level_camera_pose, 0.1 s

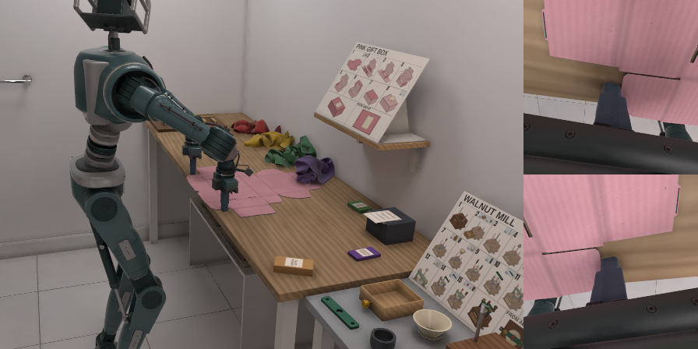R -90 774 1777, 0 100 0, 49 0 -87, 0. L -245 774 2134, -1 100 -1, 31 -1 -95, 0. Base. Camera 1586, 2 34 94, 100 -6 0
R477694694500600500549500413000 L439694784499600499531499405000 B500500500

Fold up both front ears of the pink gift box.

R477694695500600501548501413000 L439694783499600498531498405000
